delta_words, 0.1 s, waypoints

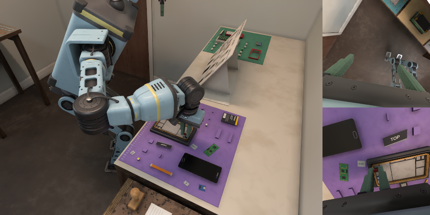R 96 637 547, 0 100 0, -89 0 46, 12. L 6 480 1451, 0 100 0, 1 0 -100, 110. Base. Camera 689, 0 68 74, 100 0 0

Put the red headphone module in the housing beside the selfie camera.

R down 9 cw 1 close 3 B500500500
